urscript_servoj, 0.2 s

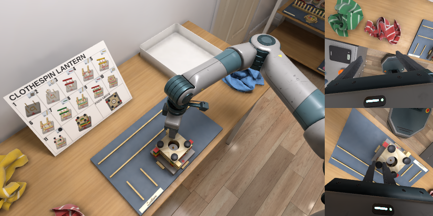R joints 84 57 -84 116 -93 92 -126, 537 -309 116, 0 0 -100, -9 100 0, 26. L joints 111 35 -98 81 -74 96 -134, 677 244 304, 0 0 -100, 0 -100 0, 128. Torso joints 739. Base. Camera 444 99 898, 18 -52 -83, -93 -37 3
servoj([1.4596, 0.9918, -1.4730, 2.0235, -1.6266, 1.5991, -2.2032]) # right
rq_move(203) # right
servoj([1.9320, 0.6172, -1.7174, 1.4194, -1.2924, 1.6780, -2.3446]) # left
rq_move(0) # left
set_torso([0.739])
set_base([0.000, 0.000, 0.0000])

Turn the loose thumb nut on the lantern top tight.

servoj([1.4483, 0.9886, -1.4623, 2.0207, -1.6313, 1.6071, -1.5803]) # right
rq_move(255) # right
servoj([1.9301, 0.6180, -1.7180, 1.4211, -1.2937, 1.6758, -2.3440]) # left
set_torso([0.741])
set_base([0.000, 0.000, -0.0004])
